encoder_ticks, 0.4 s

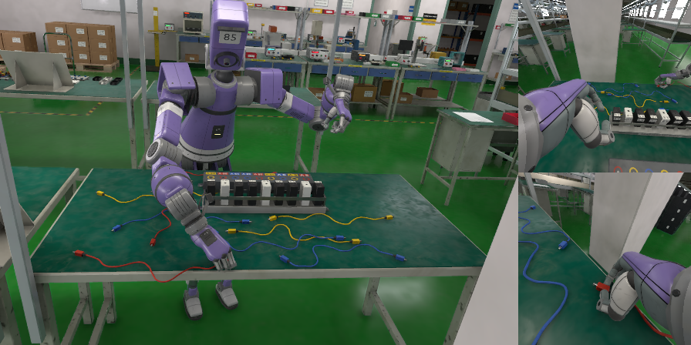R joints 82 22 -28 39 66 -58 -16, 692 -214 -4, -9 36 -93, 97 23 0, 1, tips 18 34 106, 18 57 108, 6 43 70, -10 41 62. L joints 35 61 31 123 92 -91 39, 407 302 266, -3 -53 -85, -100 1 3, 11, tips 18 -28 107, 18 -66 108, 6 -43 74, -10 -40 66. Torso joints 411. Base. Camera 1518 -576 692, -81 43 -40, 44 89 7
2983,2304,1728,2496,2803,1388,1865,1,18,34,106,18,57,108,6,43,70,-10,41,62,2442,2747,2398,3451,3089,1016,2487,11,18,-28,107,18,-66,108,6,-43,74,-10,-40,66,411,0,0,2048

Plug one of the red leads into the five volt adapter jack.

2975,2322,1720,2567,2784,1364,1915,0,20,53,95,22,39,97,6,43,66,-10,41,59,2442,2746,2399,3452,3089,1016,2487,11,18,-28,107,18,-66,108,6,-43,75,-10,-40,65,411,0,0,2048
